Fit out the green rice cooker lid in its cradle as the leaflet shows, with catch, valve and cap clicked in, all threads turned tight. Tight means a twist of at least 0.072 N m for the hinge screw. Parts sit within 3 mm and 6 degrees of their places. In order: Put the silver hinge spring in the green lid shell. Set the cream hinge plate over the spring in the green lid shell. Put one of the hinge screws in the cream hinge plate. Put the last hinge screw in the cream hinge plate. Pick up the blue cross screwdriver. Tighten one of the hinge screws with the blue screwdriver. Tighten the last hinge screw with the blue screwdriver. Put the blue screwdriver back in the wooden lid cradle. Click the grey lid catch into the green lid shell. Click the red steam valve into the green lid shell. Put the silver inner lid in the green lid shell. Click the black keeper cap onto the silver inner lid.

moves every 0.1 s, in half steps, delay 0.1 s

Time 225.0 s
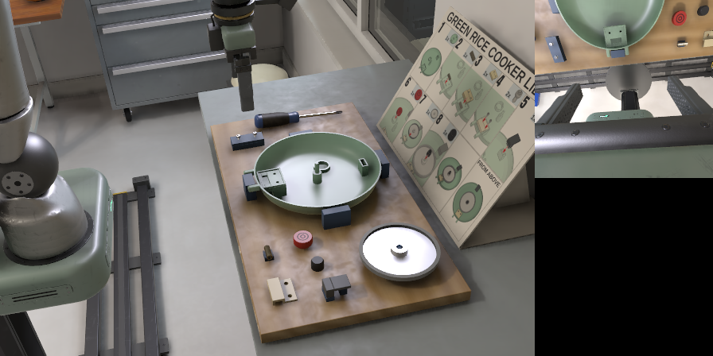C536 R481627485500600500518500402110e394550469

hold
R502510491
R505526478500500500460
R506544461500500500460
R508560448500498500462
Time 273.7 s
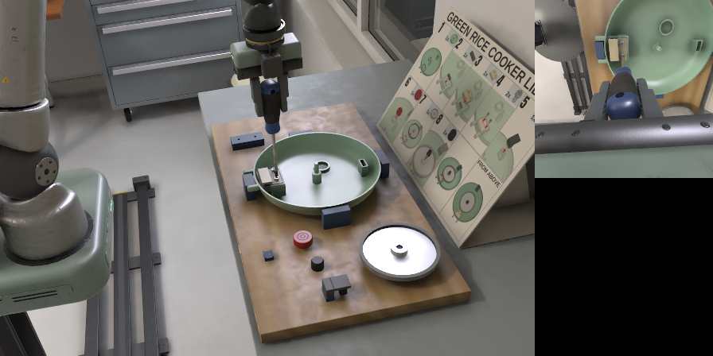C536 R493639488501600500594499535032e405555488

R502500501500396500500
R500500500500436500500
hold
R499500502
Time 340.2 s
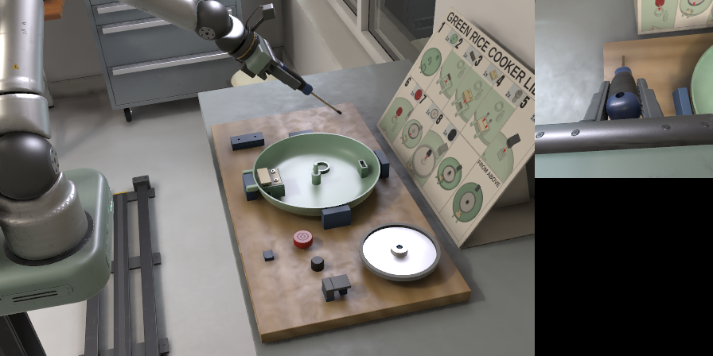C536 R504661554569571514520500402033e382579536

R463560491e496506505
R466566491e477542538
R471568495e464572561
R480562497e471576556
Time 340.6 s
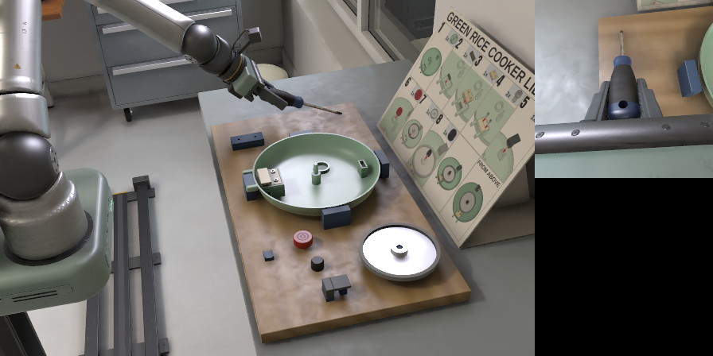C536 R496673552570570514520500402032e380582538

R490550497e483562540
R494528498e494532521
R498508499500500503510e501506506
R500500500500500503507e504496498
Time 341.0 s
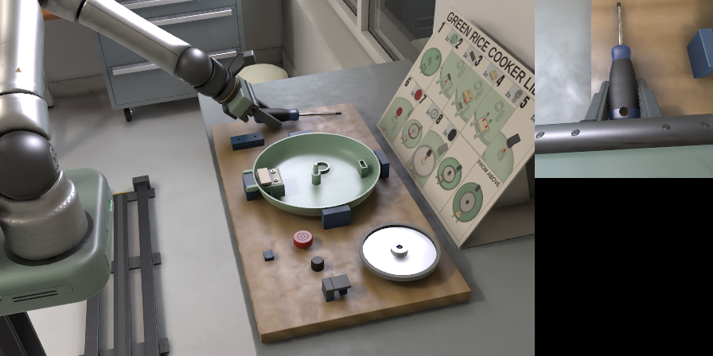C536 R493684552570570514520500402032e374596548

Re504494495
R500500500
hold
hold
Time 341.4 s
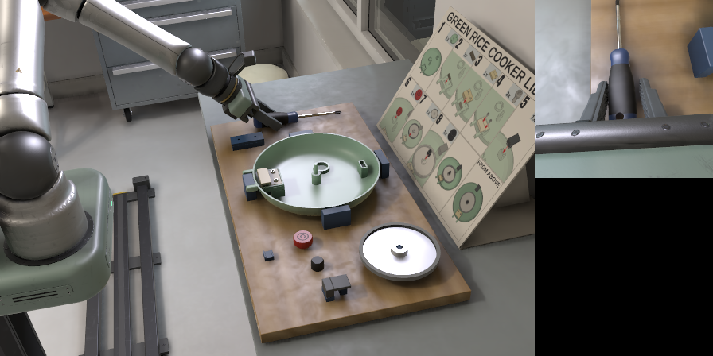C536 R493684552569571514520500402039e375596548

hold
R500478500
R500456497
R502446481500500503500e523416439
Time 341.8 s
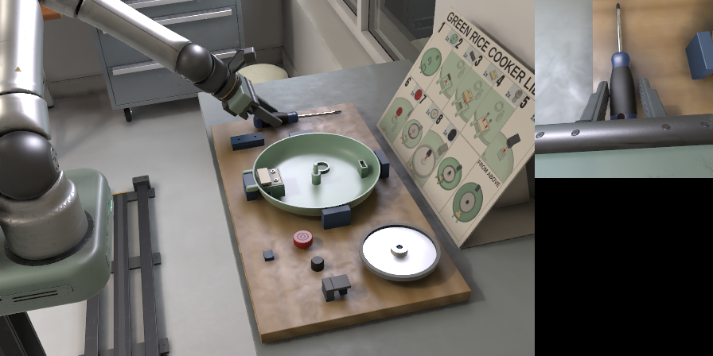C536 R493681552569571514520500402039e375593546

R506448464498500506503e543400417
R511462432497500513500e554410413
R514478406496500518500e552438431
R517488396495500522500e545464456
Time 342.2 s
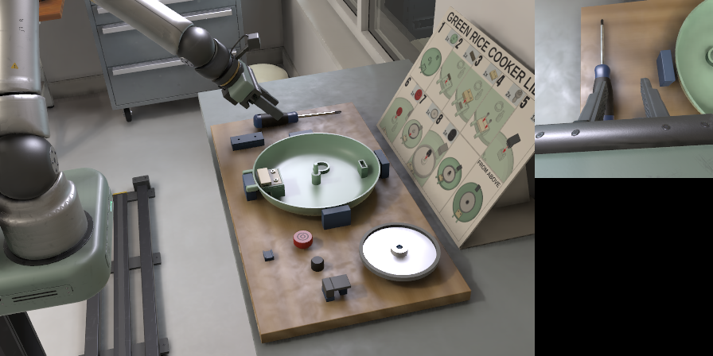C536 R494671540564576513520500402042e383574530

R515494394495500522500e541482474
R515498392495500522500e543490481
R515498392495500522500e549494483
R516498390495500522500e555498485
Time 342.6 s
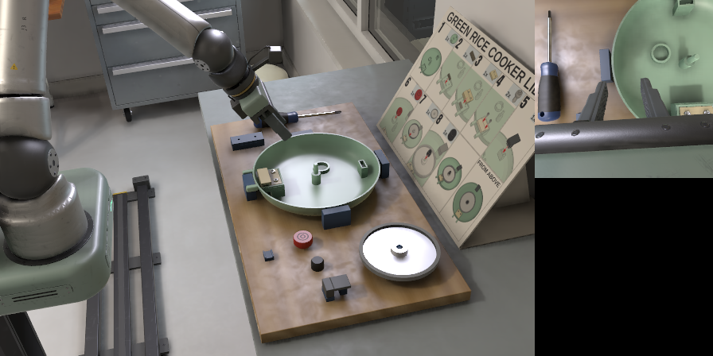C536 R498669516550586511520500402042e393568522

R515500392495500522500e561502487
R515502394495500522500e567506487
R515504394494500521500e571510485
R516504393495502519500e575514483
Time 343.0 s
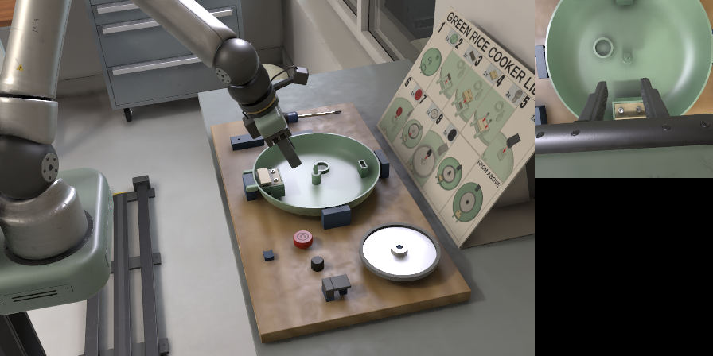C536 R501670492535593507520500402042e407568518

R515504392497500520500e579520478
R515504392495500522500e582524474
R515504394495500522500e582528471
R515506394495500522500e586532466
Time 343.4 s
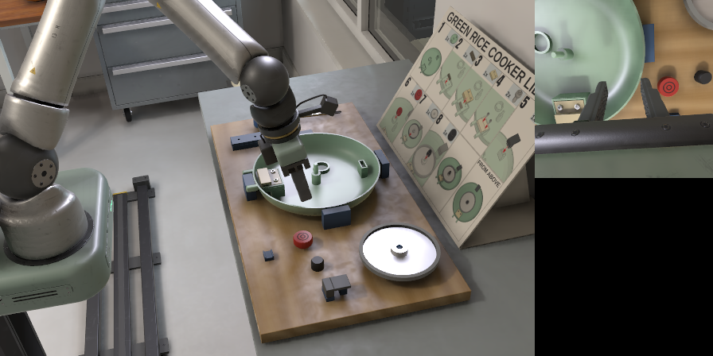C536 R505670468520598504520500402042e425572513

R513508393497500520500e585536460
R515510392495500519500e582540455
R515512394495500519500e578542447
R518512394496500512500e569538440
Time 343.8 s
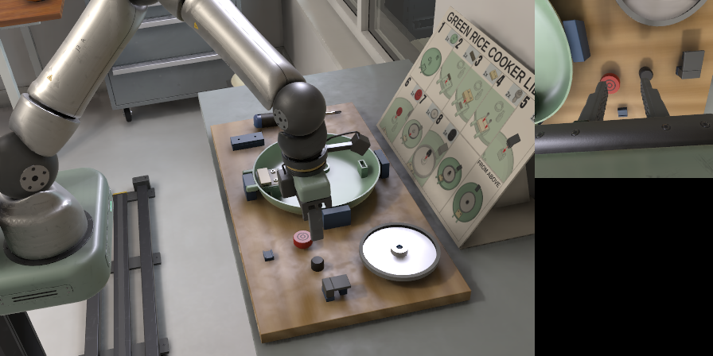C536 R508672444504600501520500402042e444580504

R517516398e557532438
R512520420500500500500e542526447
R510522446e530520462
R507512472
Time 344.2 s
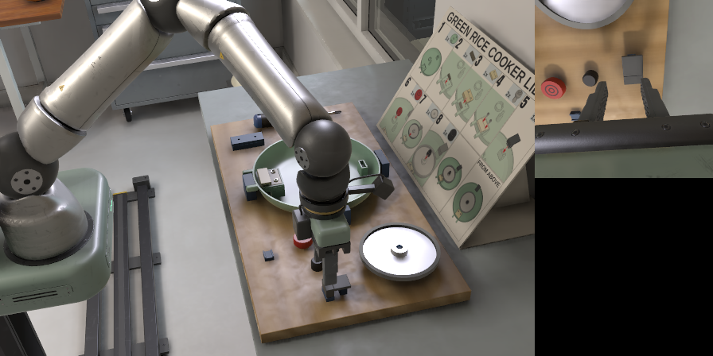C536 R512676424500600500520500402042e457587491

hold
hold
hold
R499512502
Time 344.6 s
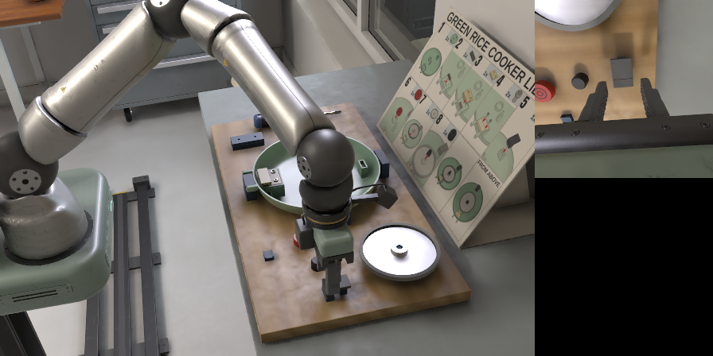C536 R512677422500600500520500402042e459589489

R499522502
R500524500
R500522500
R500514500
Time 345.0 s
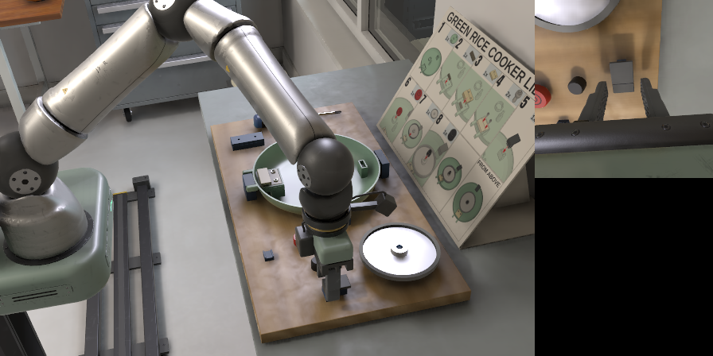C536 R512682422500600500520500402042e460590489

hold
R500500500
R500500500500502500468
hold
R500500500500500500500
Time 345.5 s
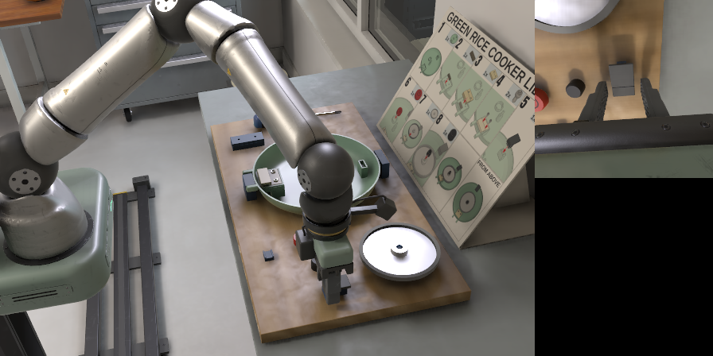C536 R512683422500600500520500402040e461591488

hold
hold
hold
R500480500
R501458506
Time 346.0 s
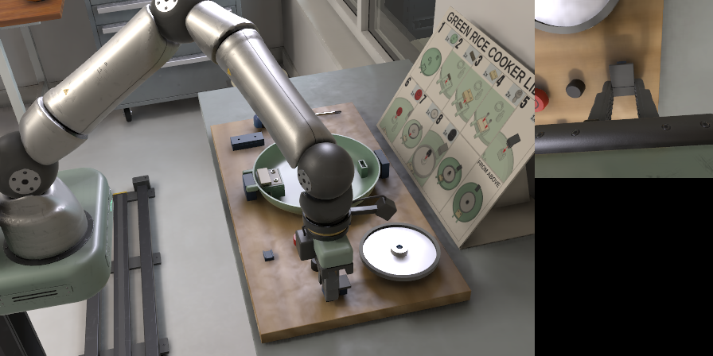C536 R512682422500600500520500402026e461591488

R508450529e480484522
R518452558e477488538
R525462578e475490544
R526474590e475494547
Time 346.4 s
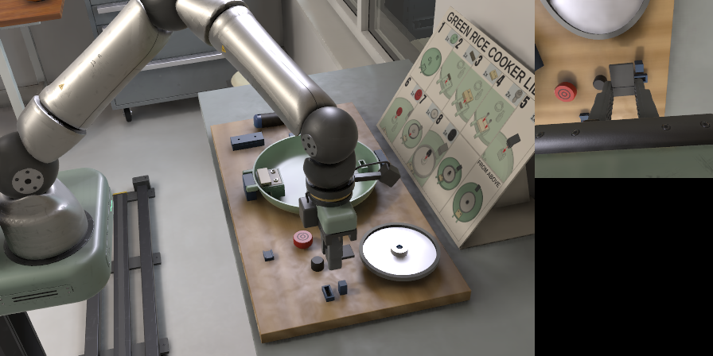C536 R515672431500600500520500402026e456587493

R528482596500502500500e479500549
R530486598e481504546
R530490598e484506543
R530494598e486510540
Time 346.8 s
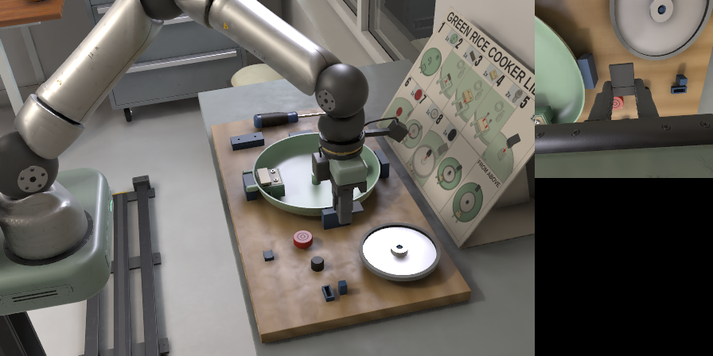C536 R521668452500600500519500402026e451587504

R530496598e487514538
R530498598500502500500e490516535
R530500598e492518532
R530502598e495522532
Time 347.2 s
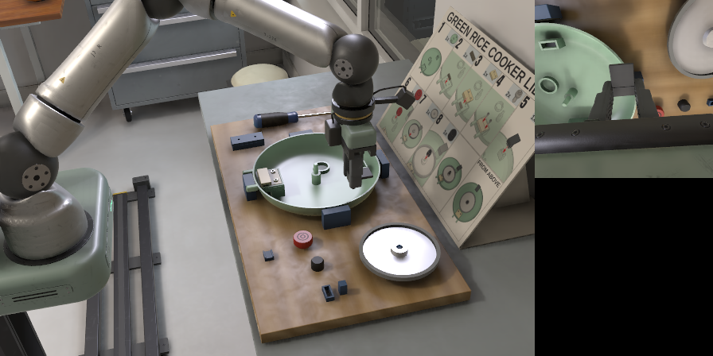C536 R527667474500600499518499402026e448590513

R528508596e499524530
R526512592e502526527
R521518570e504526521
R514522547503500500500
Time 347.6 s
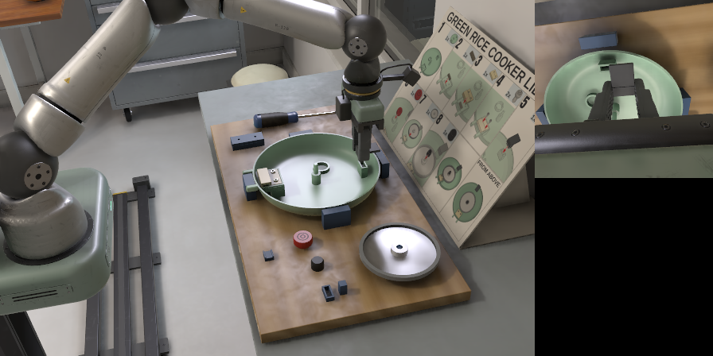C536 R533669495500600499518499402026e447595519

R508514522
R503504505
hold
hold
R498508499497502485500
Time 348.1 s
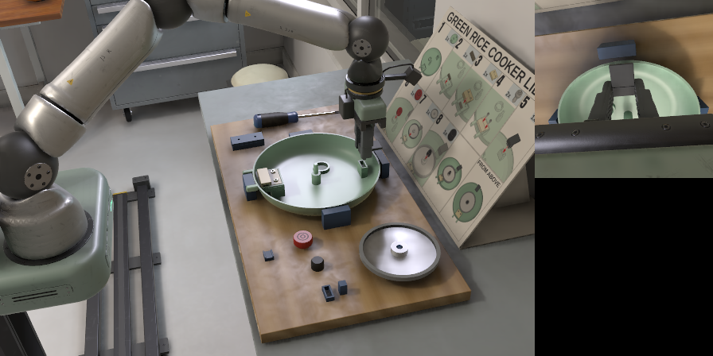C536 R535671500500600500518500402026e448598521

R497518500495502468500
R496518502495500465500
R498514499495500468500
R498508499496500479500
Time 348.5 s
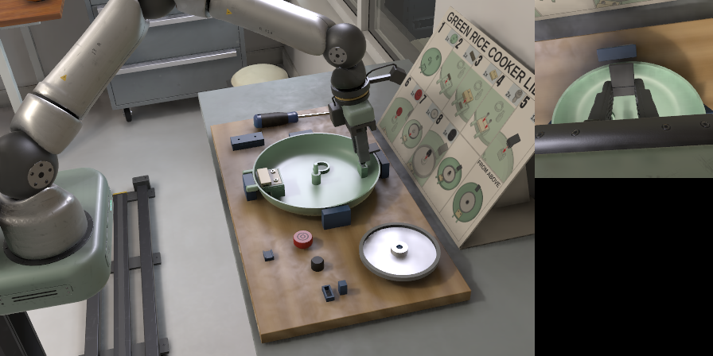C536 R534674500518598498517495402026e440594526

R497502500e487502513
R497502500
R495502503500500503500
R500504503503500515500
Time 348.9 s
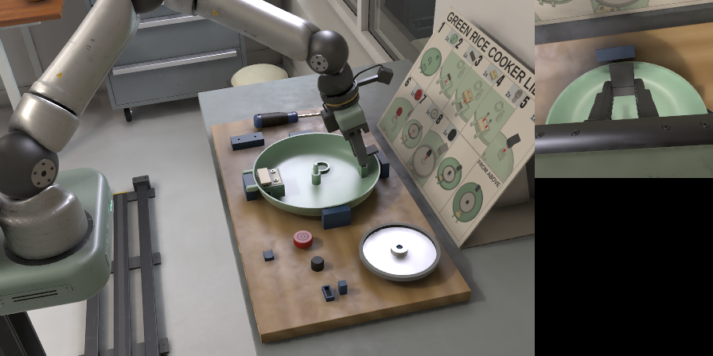C536 R534676499527596496516492402026e436593529

R504508501505500529500
R504510498505500535500
R504510498505500532500
R501516498502500520500
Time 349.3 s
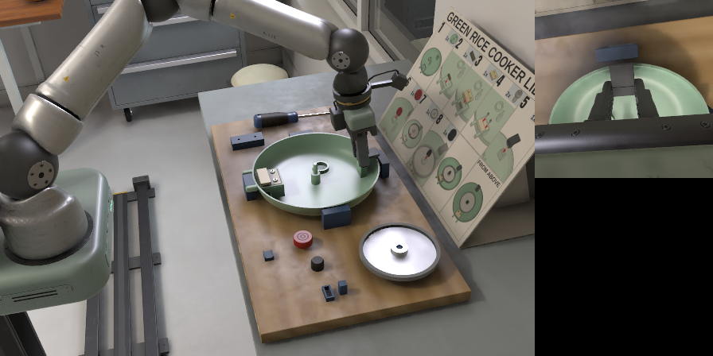C536 R534677500509600499517497401026e444597525

R500520500501500506500
R499526502
R499532502
hold
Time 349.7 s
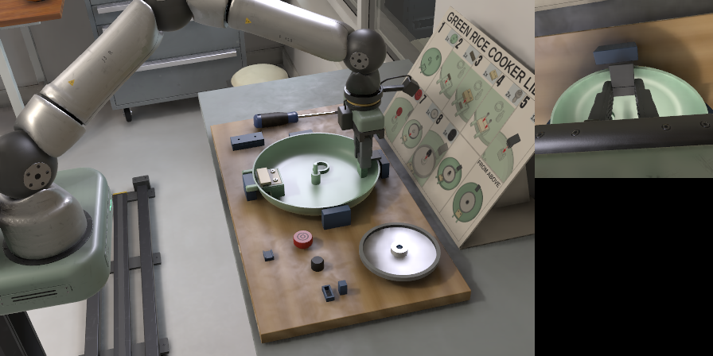C536 R535677500501600500517500401026e449600522

hold
hold
hold
R500522500
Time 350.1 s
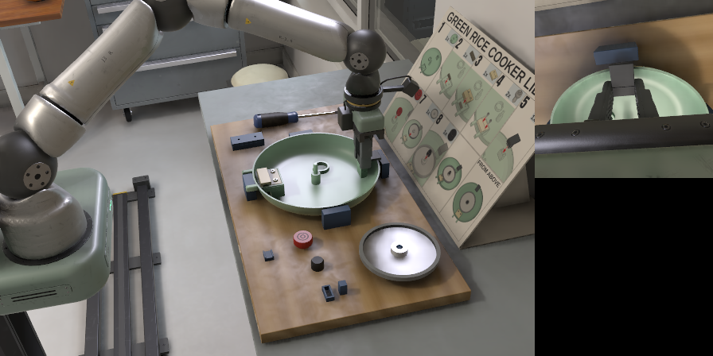C536 R535678500501600500517500401026e449600522

R500512500
R500502500
R498494499e499502504
R498492499
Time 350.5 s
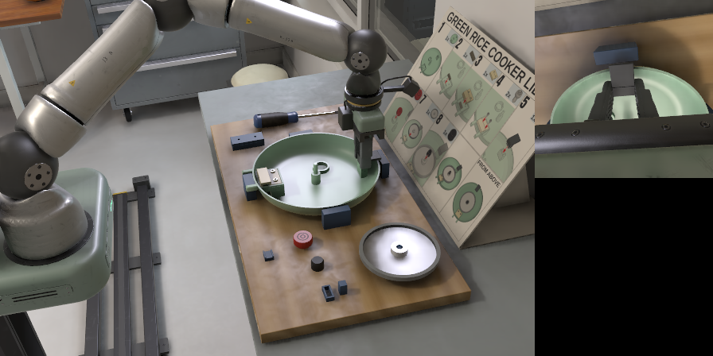C536 R535678500501600500517500401026e449599522

R499494502
R500498500500500503500
hold
hold
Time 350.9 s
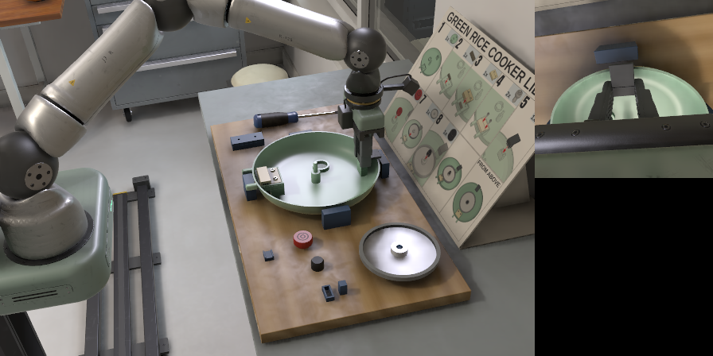C536 R535677500500600500517500401026e448600522

hold
hold
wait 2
R499502502
R499506502499500502510
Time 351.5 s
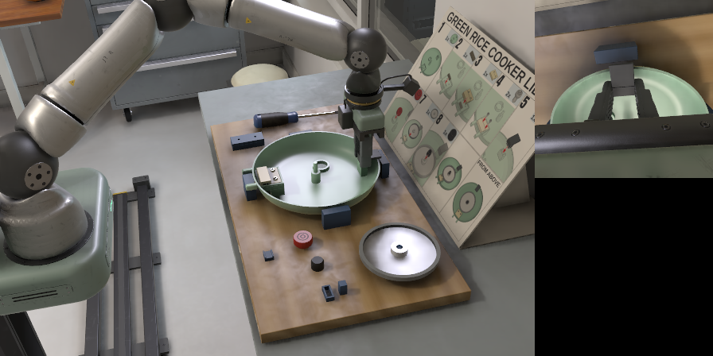C536 R535677500501600500517500401026e449600522

R500506500
hold
hold
hold
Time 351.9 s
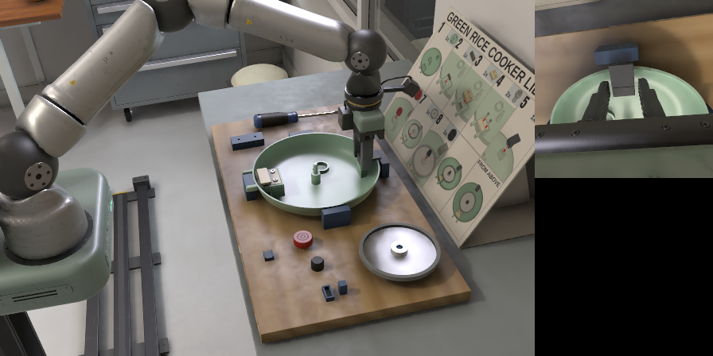C536 R535678500500600500517500401036e449600522

hold
R497480498
R492462491
R476460466
R460468438500500500512
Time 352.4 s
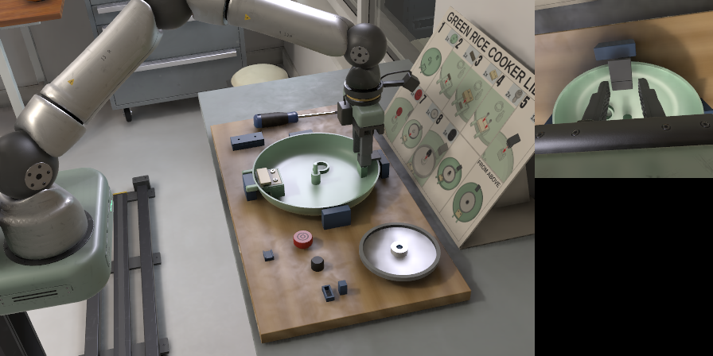C536 R534673499500600500517500401036e448598521

R450478422e477460487
R447490419500498500500e480466487
R445498421e482468483
R445502418e486470479
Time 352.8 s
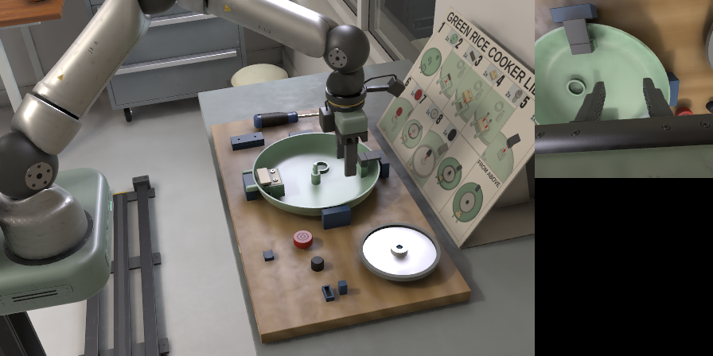C536 R524669483500600500518500402048e443589518

R445508418e492472475
R447514419e497476475
R448522420e503484474
R452528426e508490473
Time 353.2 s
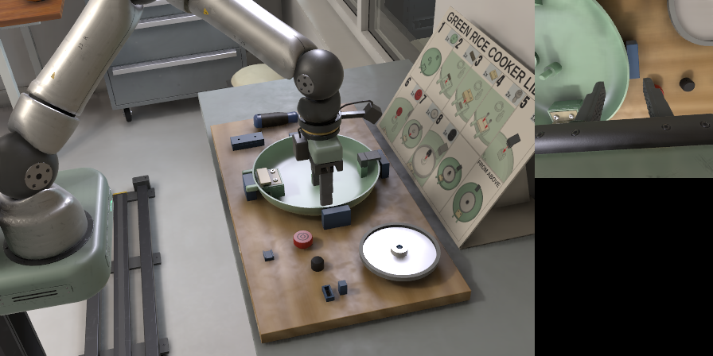C536 R511670465500600500518500402048e440582513

R466534447e512498482
R480534471e514504488
R492522488e508506496
hold
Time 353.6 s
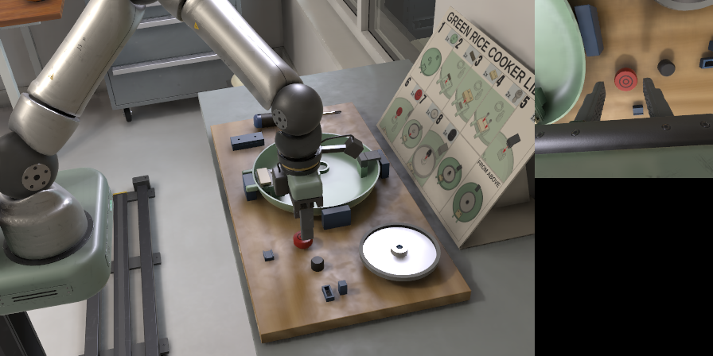C536 R503677453500600500518500402048e443581508

hold
hold
R500510500
R500522500
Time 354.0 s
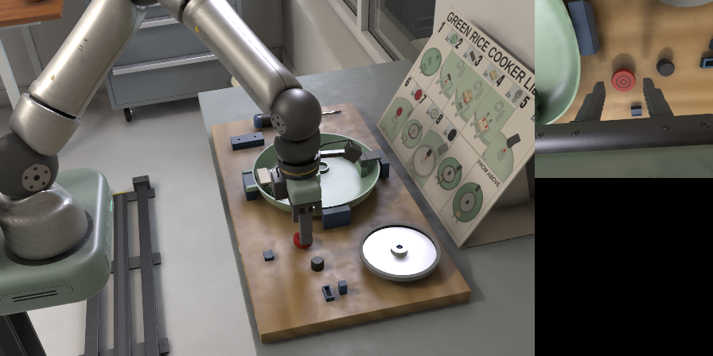C536 R503678452500600500518500402048e443582508

R500526500
R500522500
R500514500
hold
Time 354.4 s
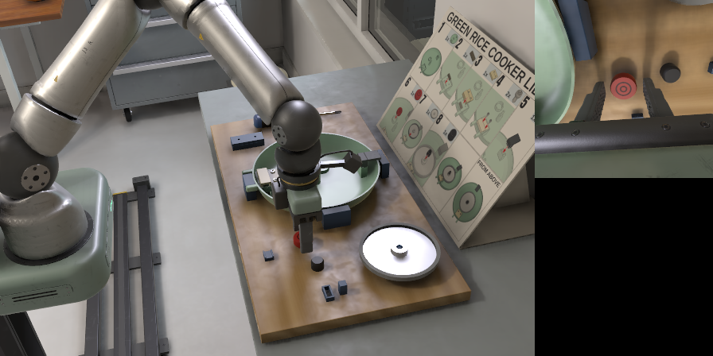C536 R503684452500600500518500402048e445583508

hold
R500498500500498500467
hold
hold
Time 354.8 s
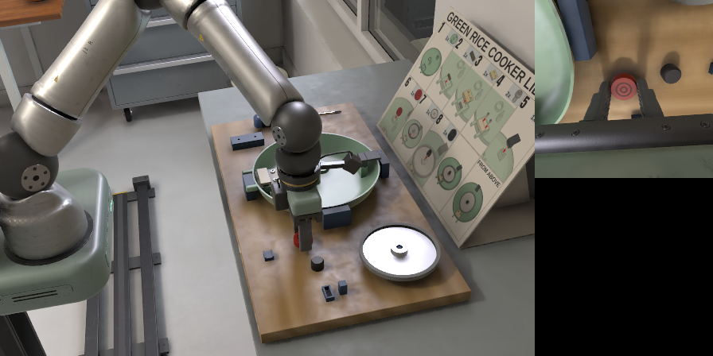C536 R503684452500600500519500402032e445583508

hold
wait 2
R502478501
R502456507e482486506
R507442533e469484519
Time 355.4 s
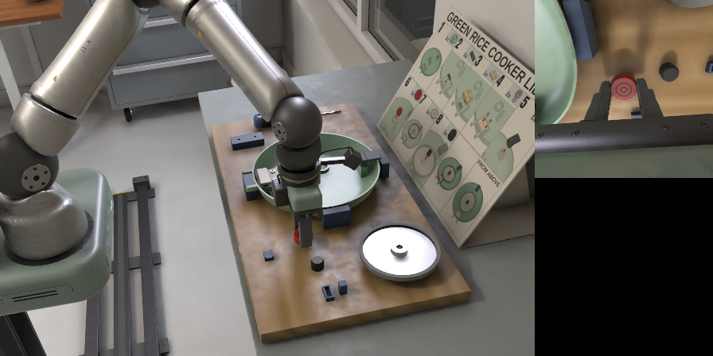C536 R503680452500600500519500402032e444583508

R513442561e460486527
R516450582e460492534
R519466592e466500537
R521480599e473506537
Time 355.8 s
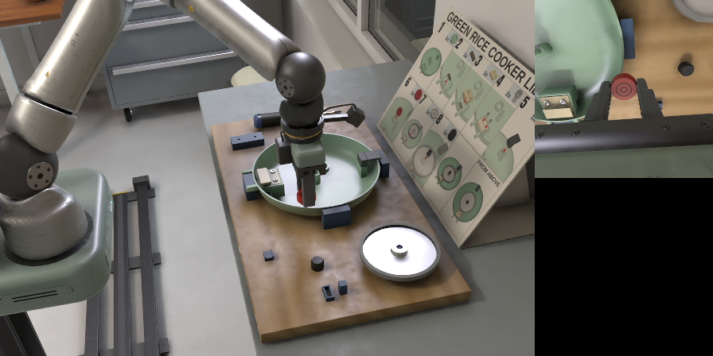C536 R506668467500600500519500402032e436580514

R520490600e479512537
R520500600e483518538
R521510599e489524537
R521522596e495528535
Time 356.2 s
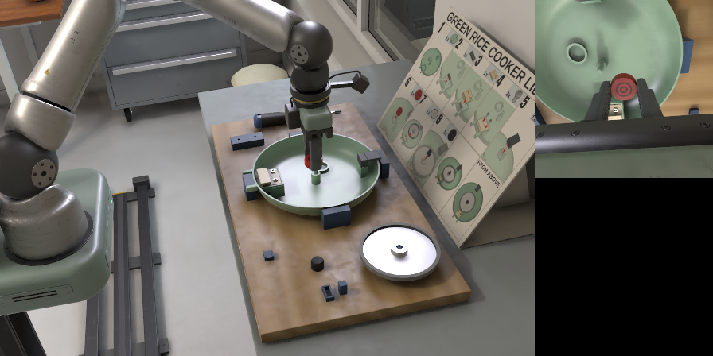C536 R511667489500600499519499402032e431582522

R518536586e499532533
R514544560
R506542531
R503524512501502498500
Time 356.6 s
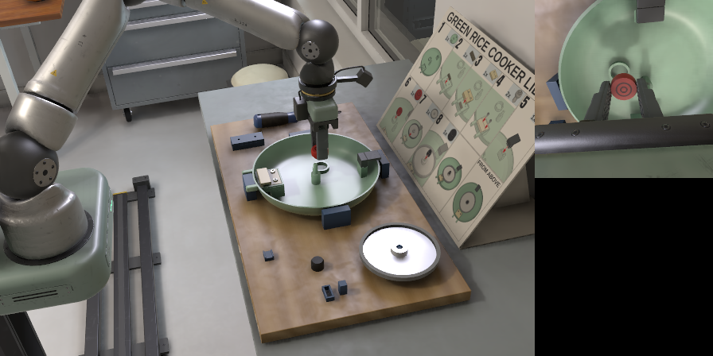C536 R514675505500600499519500402032e431589529

R500508503
hold
hold
R502512501
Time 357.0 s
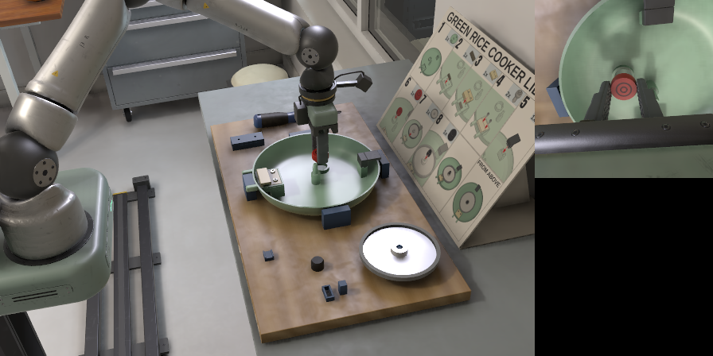C536 R514677506500600500518500402032e431590530

R502522501
R500524500
R500520500
R500518500
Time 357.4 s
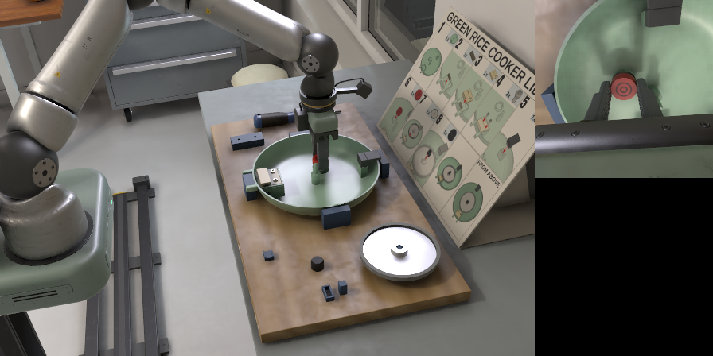C536 R514681506500600500518500402032e432592530

R500518500
R498522499e505514507
R498528499
R500528500
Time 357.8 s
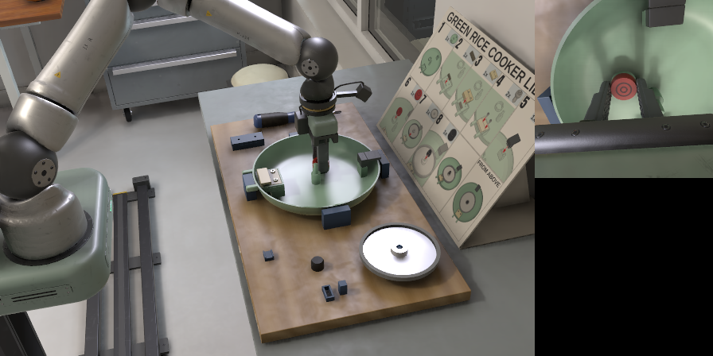C536 R514683506501600500518500402032e433593531

hold
hold
R500518500
R500510500
R500502500
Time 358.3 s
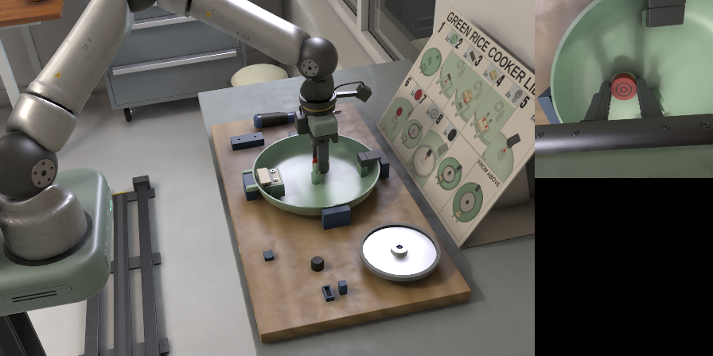C536 R514683506501600500518500402032e433593531

R500494500
R500492500
hold
hold
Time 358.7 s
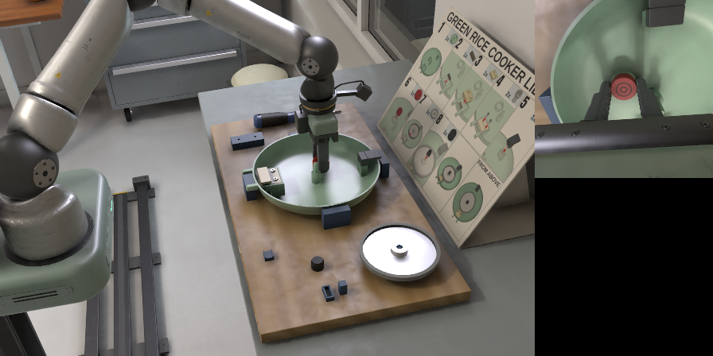C536 R514682506501600500518500402032e432592531

hold
R498502499
R498506499499500502510
R500506500
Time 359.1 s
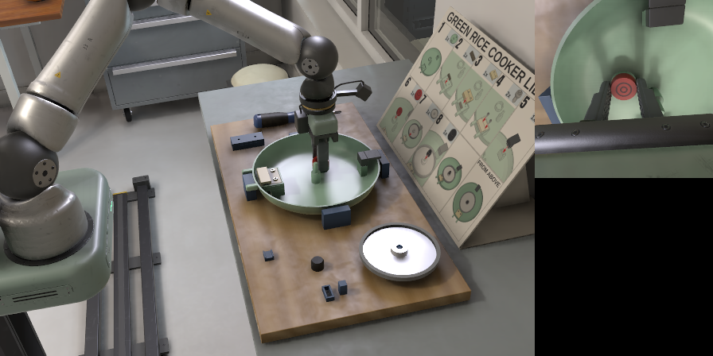C536 R514682506501600500518500402032e432592531

hold
hold
hold
hold
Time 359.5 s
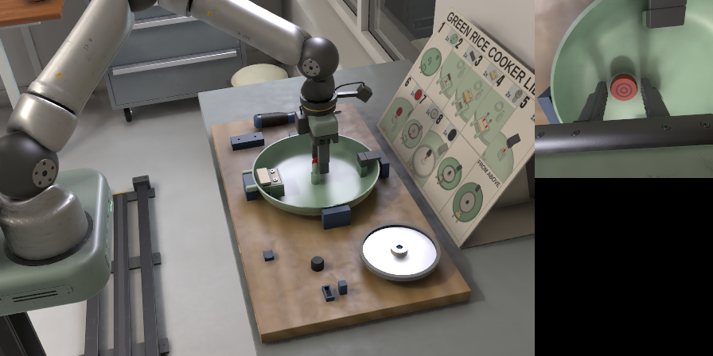C536 R514683506500600500518500402042e433593531

hold
hold
hold
hold
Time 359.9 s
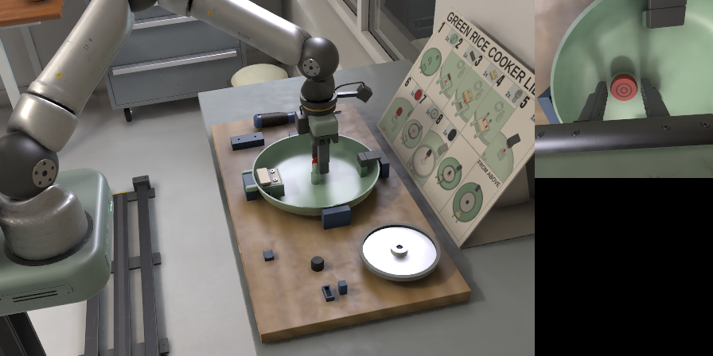C536 R514683506500600500518500402042e433593531

hold
hold
hold
R500478497
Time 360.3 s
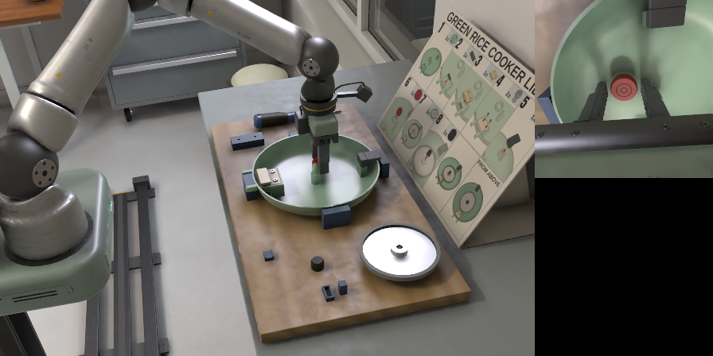C536 R514683506500600500518500402042e433593531

R505454491e493484492
R515444466e508482481
R527448437e525484466
R534460415e540492456
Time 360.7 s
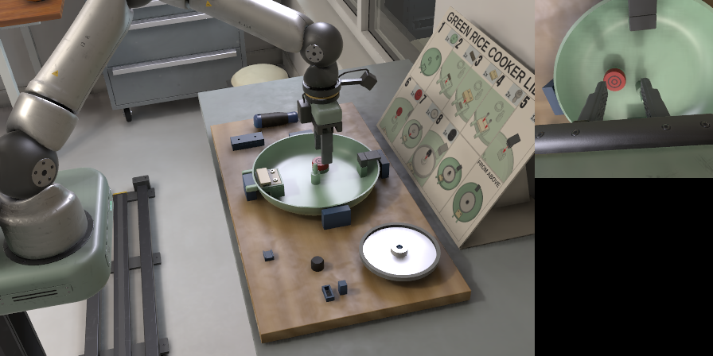C536 R517673501500600500518500402042e433590529

R539474409e550500453
R542486406e554506451
R542494403e557512448
R542500403e556516445
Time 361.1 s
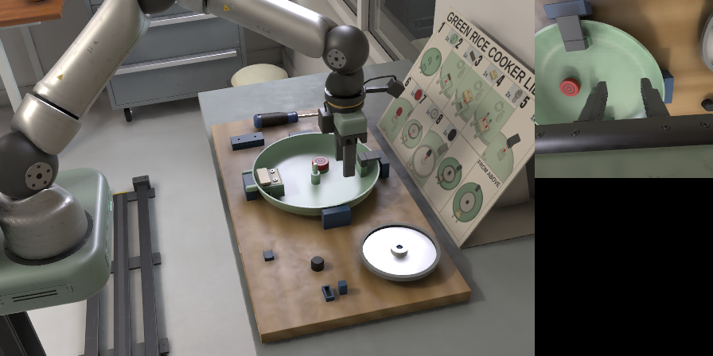C536 R526668480500600500518500402042e443589518

R540502404e555520441
R540506404e554524438
R540510404e554528436
R540516404e552532434
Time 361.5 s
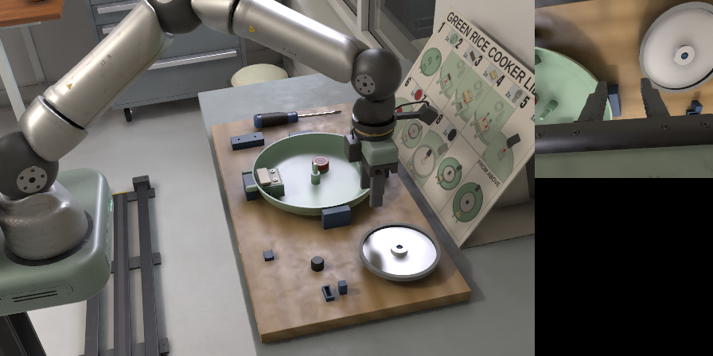C536 R535669459500600500518500402042e456594505

R538522410e548534433
R529526431e535532446
R518528455e523524465
R509516479e512514484
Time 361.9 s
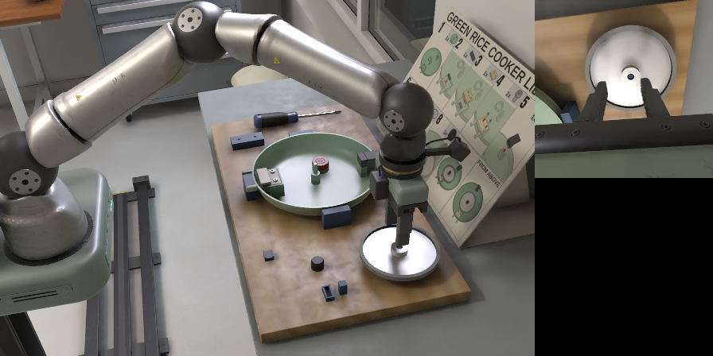C536 R542674441499600500518500402042e467601491

hold
hold
hold
R502512501
